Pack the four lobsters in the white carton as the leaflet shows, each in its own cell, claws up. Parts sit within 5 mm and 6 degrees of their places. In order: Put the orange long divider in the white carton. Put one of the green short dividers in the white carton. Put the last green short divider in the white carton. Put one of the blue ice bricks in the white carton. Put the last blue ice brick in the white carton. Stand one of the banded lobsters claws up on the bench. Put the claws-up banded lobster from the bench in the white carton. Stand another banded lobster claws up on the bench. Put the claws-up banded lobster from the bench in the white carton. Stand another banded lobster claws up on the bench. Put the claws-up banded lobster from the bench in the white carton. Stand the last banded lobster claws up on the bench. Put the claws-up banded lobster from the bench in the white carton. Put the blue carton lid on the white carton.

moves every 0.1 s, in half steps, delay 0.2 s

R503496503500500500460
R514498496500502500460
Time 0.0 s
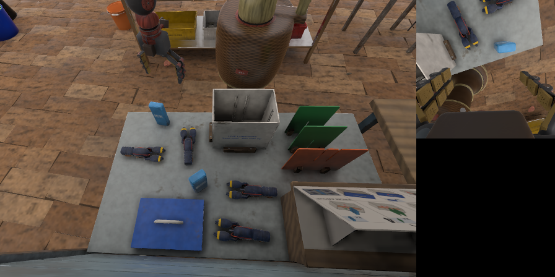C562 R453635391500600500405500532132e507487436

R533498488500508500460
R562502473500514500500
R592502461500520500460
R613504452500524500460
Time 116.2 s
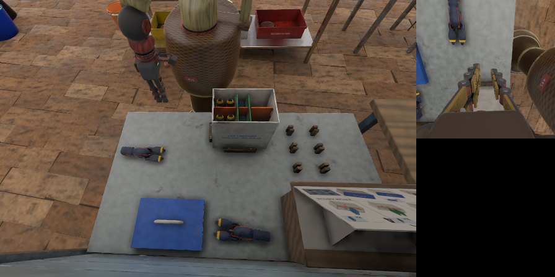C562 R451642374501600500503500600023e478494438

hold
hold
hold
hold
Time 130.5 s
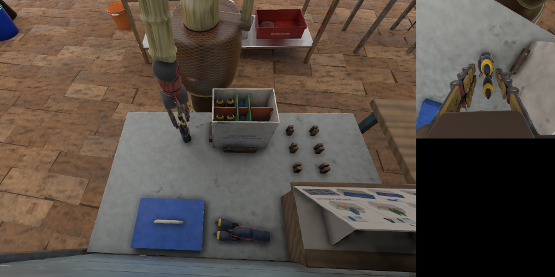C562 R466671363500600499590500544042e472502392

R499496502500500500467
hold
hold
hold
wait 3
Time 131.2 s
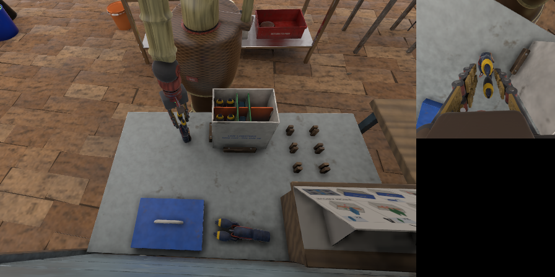C562 R465671362500600499590500544031e472502392

hold
hold
hold
R499486502
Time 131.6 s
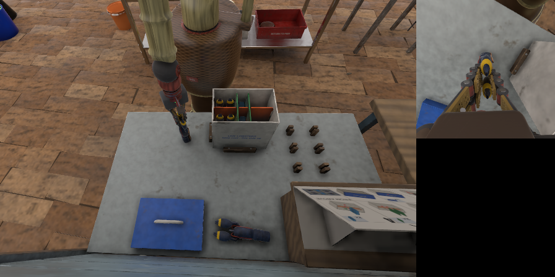C562 R466671363500600499590500544015e472502392

R499466502
R502436501500498500500
R503406503500496500500
R509386502500490500490
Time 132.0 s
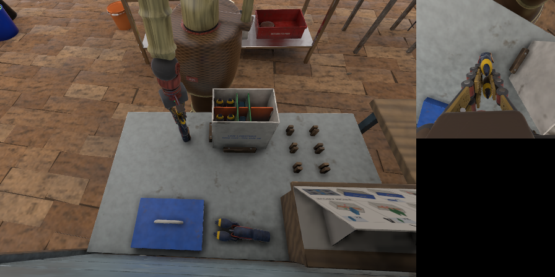C562 R466666362500600500590500544015e473497396

R516376500500482500500
R523372500501474498500
R527368498501470498500
R532368498500468497500
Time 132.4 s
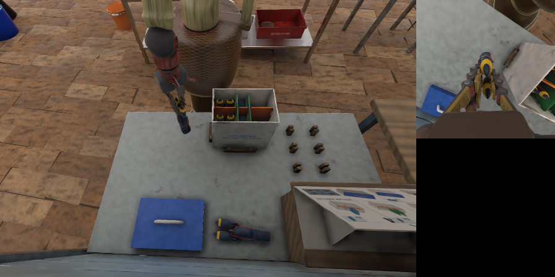C562 R468645363499600499586501552014e477486409

R540370498500468497500
R552378498501464498500
R569386497500462500500
R588402496500460500500
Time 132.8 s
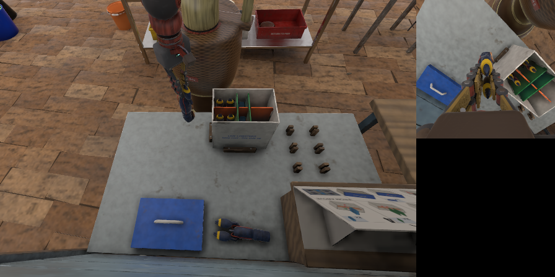C562 R477617362500600499570500571014e485472434

R606420495500460497500
R619444495500462497500
R626466496500464497500
R631482497500466497500
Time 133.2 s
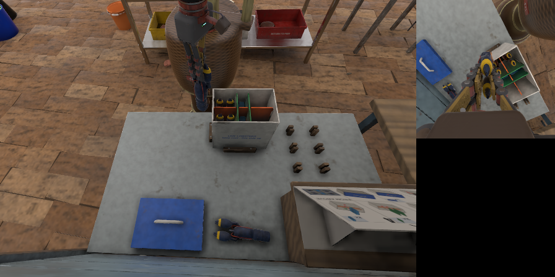C562 R497601362500600499548501587014e491468445

R632492495501468496500
R632500495500468497500
R633506497500468497500
R629512499500468497500
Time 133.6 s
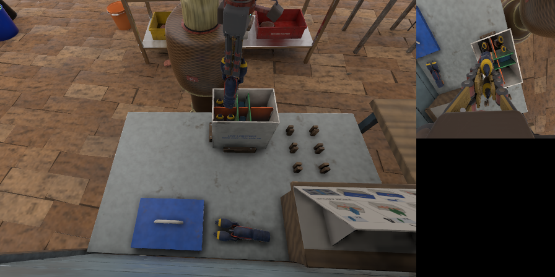C562 R523600360500600500527500596014e497469441

R619514498501470496500
R598516499500476497500
R570514499500482497500
R539508503
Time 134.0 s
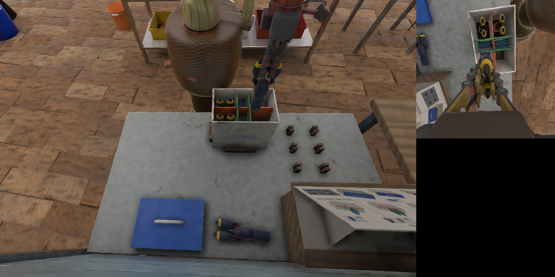C562 R545603360500600500509500600014e504471436

R514502501500496497500
hold
R497496503
hold
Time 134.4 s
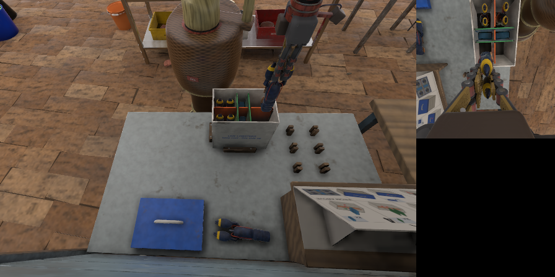C562 R552605360501600500503500600014e508473432

hold
hold
hold
R499494504
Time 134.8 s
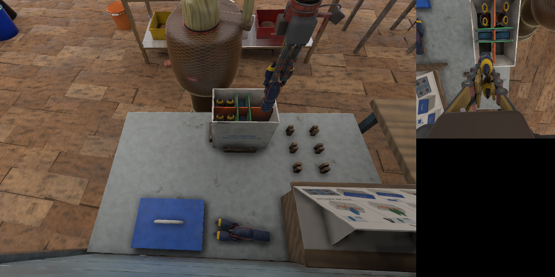C562 R552605360501600500503500600014e508473432

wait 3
R497506500
R494518498497502500500
R494534498
R496542499
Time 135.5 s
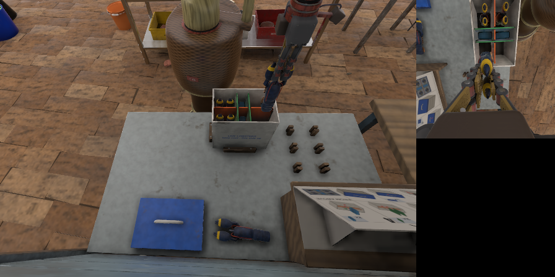C562 R552606360501600500503500600014e509473432

R497556503
R497568503
R498586506
R497596503
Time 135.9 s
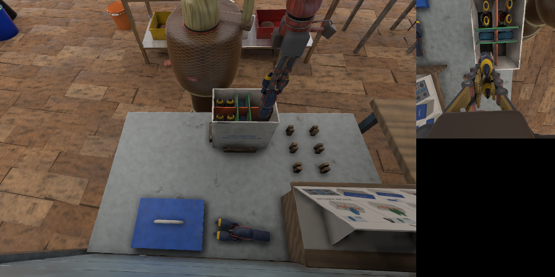C562 R552617359501600499504501600014e512478425

R497602503
R497602503
R498602506
R498602506
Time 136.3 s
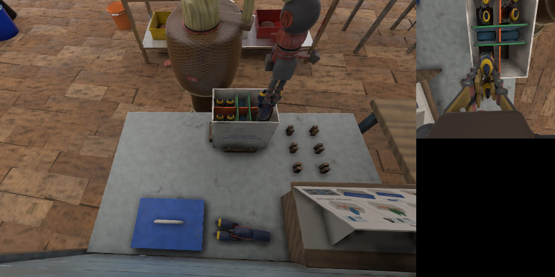C562 R552635359501600499504501600014e518484416

R497598503
R497590503
R497570503
R499546504
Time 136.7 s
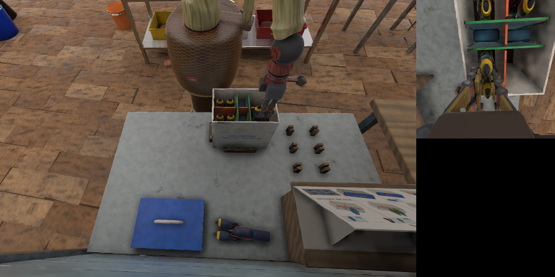C562 R552659359501600499504501600014e526499402

R499526504
R497518503
R497510503
hold
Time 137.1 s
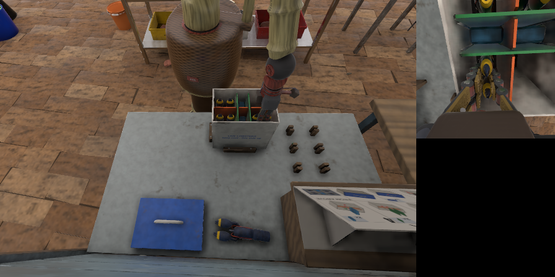C562 R552669359501600499504501600014e529505397

hold
hold
hold
R497494503
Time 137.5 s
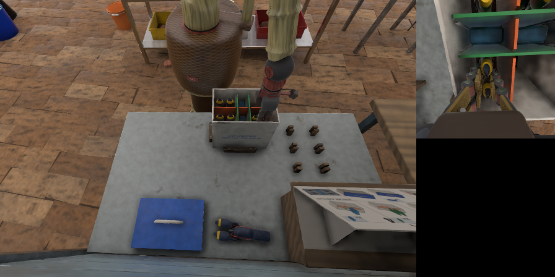C562 R552670359501600499504501600013e529505397

R499488504
R502488504
R505488504
hold
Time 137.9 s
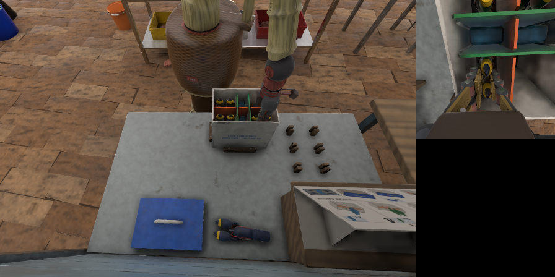C562 R552669359501600499504501600013e529505397

R502496501
R499504502
R499508502
R497506503
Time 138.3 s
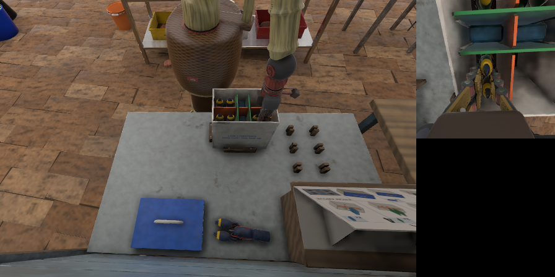C562 R553669359501600499504501600013e529505398

hold
hold
R500504503500500500510
hold
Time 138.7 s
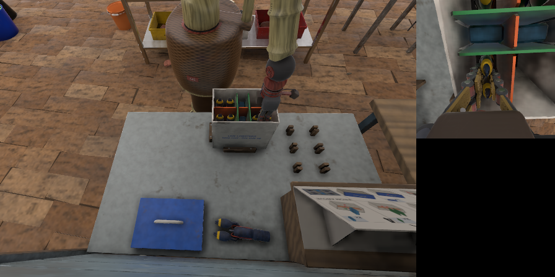C562 R552670359501600499504501600013e529505397

hold
hold
hold
hold
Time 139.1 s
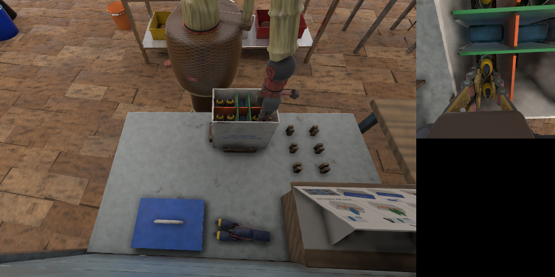C562 R553670359501600499504501600020e530506397

R499486502
R497464503
R497438503
R499414504
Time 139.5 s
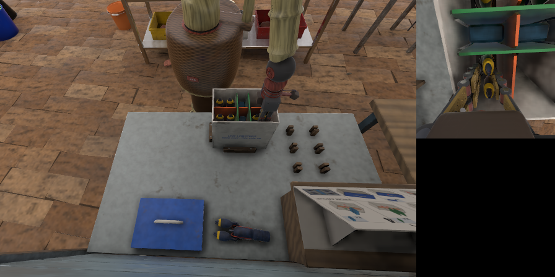C562 R553670359501600499504501600024e530506397

R500412503
R500428500
R499458502
R500480500
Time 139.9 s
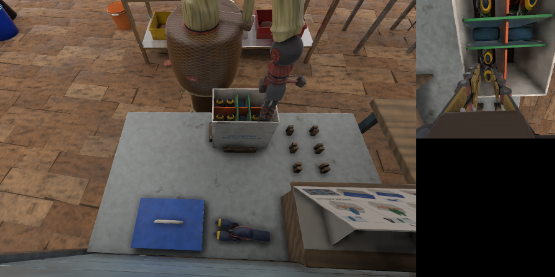C562 R552654359501600498504502600024e525496405

hold
hold
hold
hold
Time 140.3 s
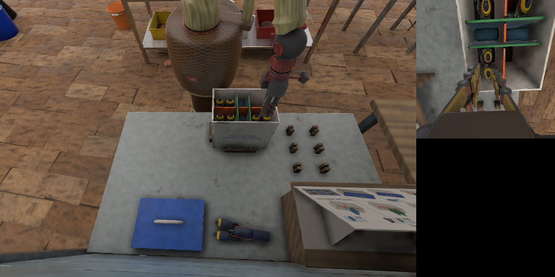C562 R553651359501600499504501600024e523493408

hold
R497496503
hold
hold
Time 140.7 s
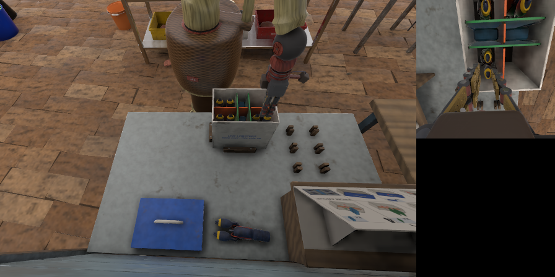C562 R552651359501600499504501600024e523493408

R497478495498500499537
R493462479
R482458442495502496500
R473474406495504493500
R468494380492504491500
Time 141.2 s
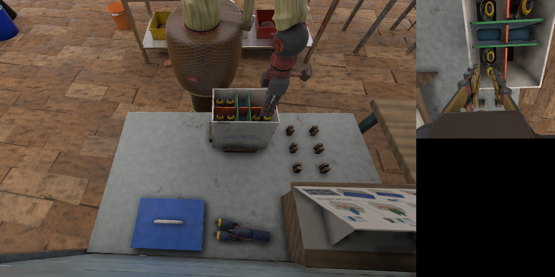C562 R551646354502600497504502600024e520491408

R467512371491504492500
R468526374489502491500
R468536377489502491500
R466546383488504490500
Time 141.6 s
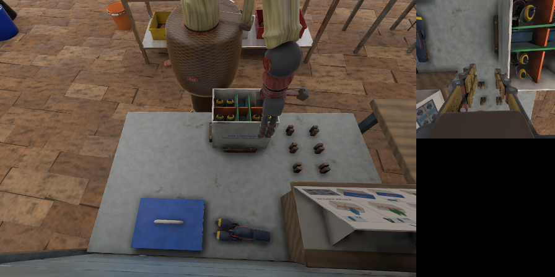C562 R545647329508599493507507600047e515497396

R467554384486504492500
R469562388488504493500
R471570389488502493500
R471574392488502493500
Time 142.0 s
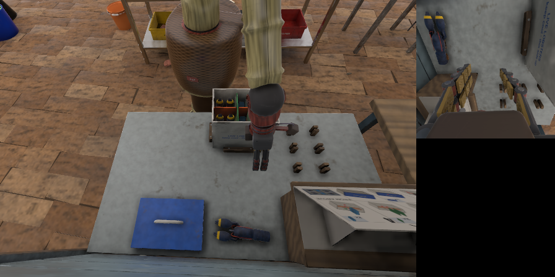C562 R539658304514598486510512599061e511511381

R470574394486502492500
R471574395486502492500
R472574398486504492500
R472572401488502493500
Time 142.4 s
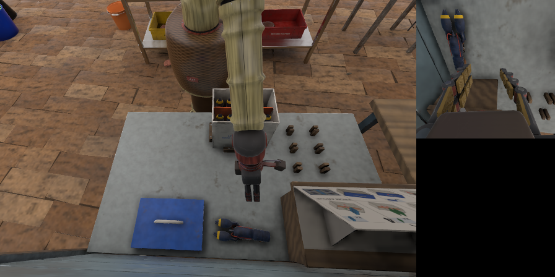C562 R533674282519596480512518598061e507531368

R477564407488502493500
R482548429489502494500
R488530454
R495512481
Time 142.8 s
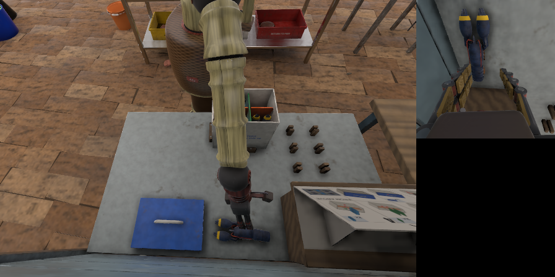C562 R529687263523594474514523596061e503551359

hold
hold
R499496504498500499500
hold
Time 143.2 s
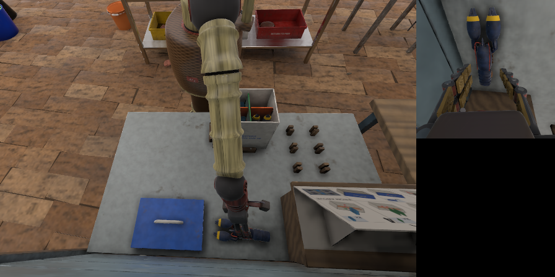C562 R528689260523593472514525596061e502555358

hold
hold
hold
hold
R500494503
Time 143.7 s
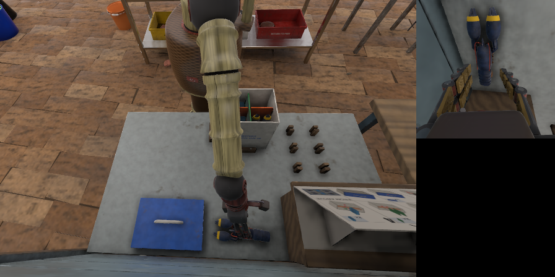C562 R528689260524593472514525596061e502555358

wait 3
R501512498
R505528491
R507550485
R509558479
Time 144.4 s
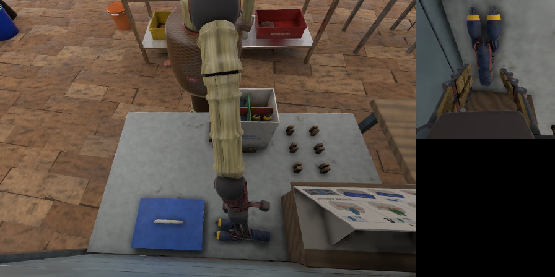C562 R529692259524593472514525596061e502558357

R510560485e509588482
R510550488
R509534492
R505522497
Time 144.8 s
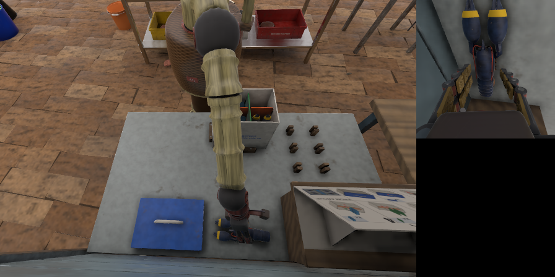C562 R531704255524593473514524596061e504572355

R503508500
hold
hold
hold
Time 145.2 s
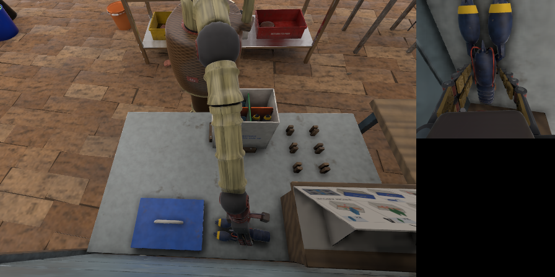C562 R532708254524593472514525596061e504577355

R500496503500502500475
hold
hold
hold
hold
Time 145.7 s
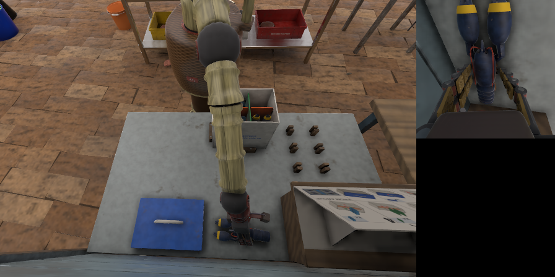C562 R532708254523593472515525596058e504577355

hold
hold
hold
R498492506
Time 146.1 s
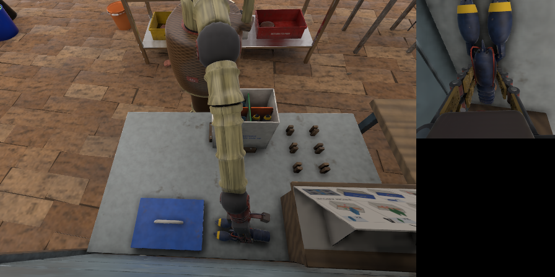C562 R532708254523593472515525596043e504577355

R497474510500500503490
R493454518502500510500
R488434537507498526500
R481430562513498544500
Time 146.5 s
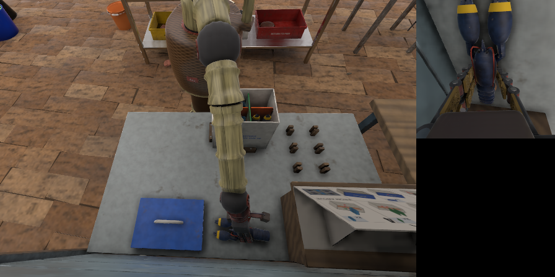C562 R532708255523593473515524596043e504575355

R476434578515498558500
R473440581516498564500
R471448582516496567500
R467450579513496567500
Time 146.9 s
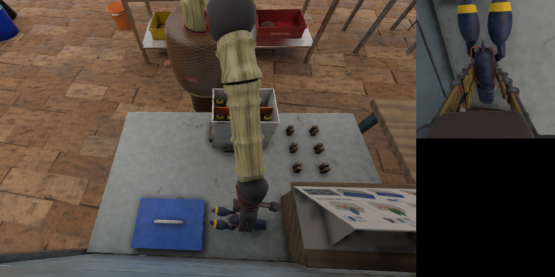C562 R528696265498598479508521597043e512558358

R467454579510494567500
R470456579507492567500
R472462580507492567500
R473470578506492569500
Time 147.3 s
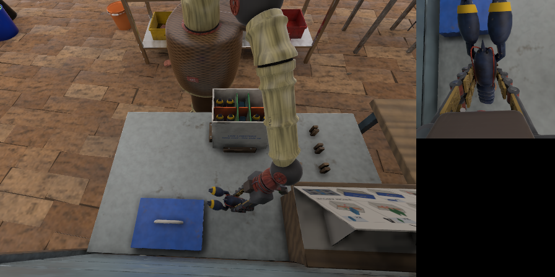C562 R522687281456589486497514599043e526553363

R472484573505490568500
R475500570502488565500
R478520559499490558500
R482534547498490550500
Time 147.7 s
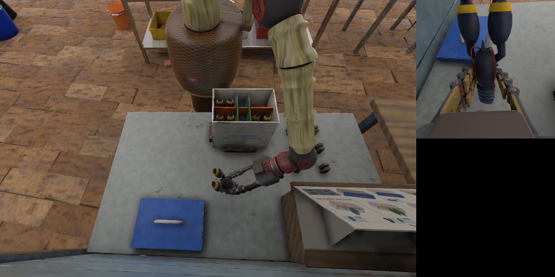C562 R517682296422561485486507599043e539561368

R488536531500494536500
R491530521500494523500
R496524512
R497522510499498504500
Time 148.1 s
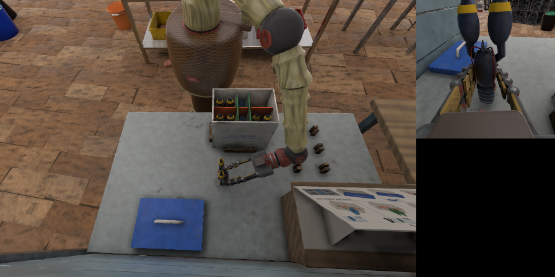C562 R513690305407529480479501598043e547584371

R499512504
hold
hold
hold
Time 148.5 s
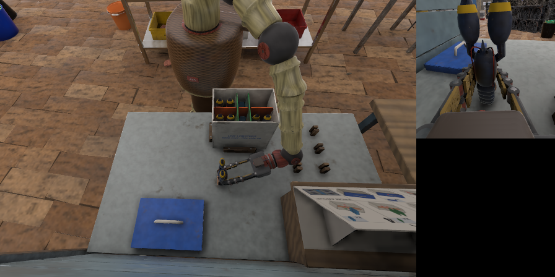C562 R513694306406526478478500597043e547589372

hold
hold
R497496500
hold
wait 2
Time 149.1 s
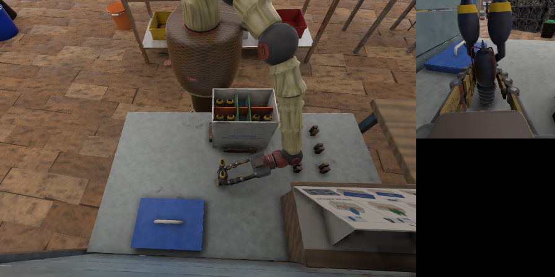C562 R513694306406527479478500598043e547589372

R499496502499500502517
hold
hold
hold
hold
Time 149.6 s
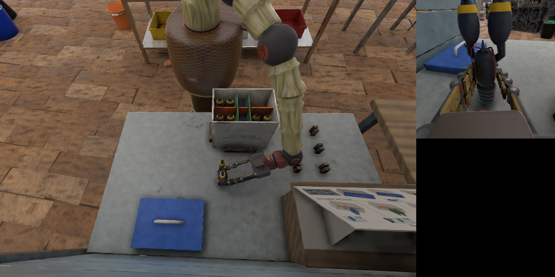C562 R513694306406526479478500598043e547590372

hold
hold
hold
R509494505
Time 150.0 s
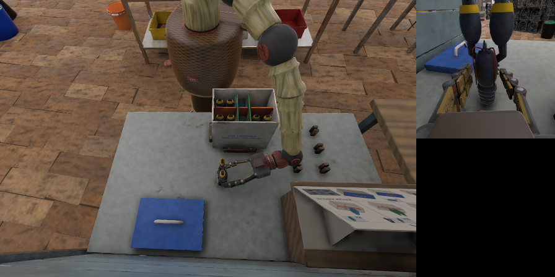C562 R513694306406526478478500598060e547590372

R528488510
R557476515500498497500
R582458519501494496500
R580440518503488490500
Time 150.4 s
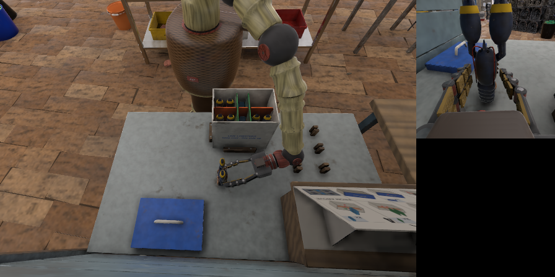C562 R517693307406526478478500597060e550589374

R550428512505482481500
R519420505508476473500
R503418503511472470500
R497420500514470470500
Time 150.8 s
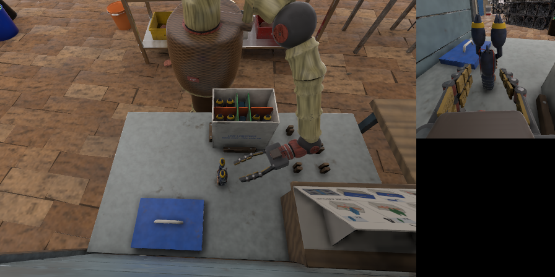C562 R530684309410533471470500595060e555575378

R494424498515466468500
R487432497520462465500
R481440498524460463500
R475448496528460466500
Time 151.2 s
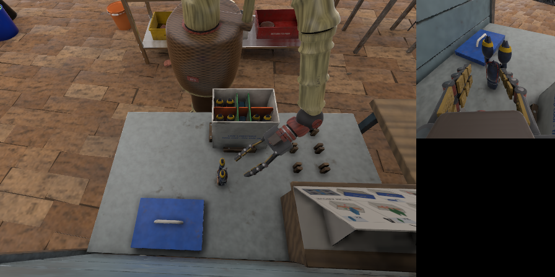C562 R530669309427553456449501586060e549542383

R473456496531458468500
R473466496534458471500
R473470496534460473500
R474476494530466478500
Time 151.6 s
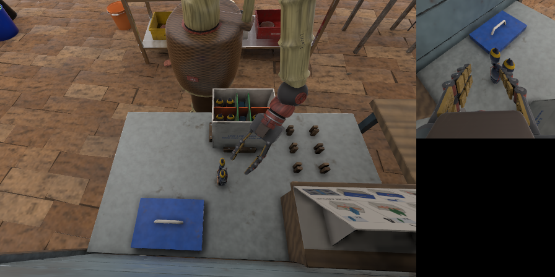C562 R525658308460578452423500564060e526511389

R478482495525472484500
R480488497521476486500
R481490498519478489500
R478490498520478491500
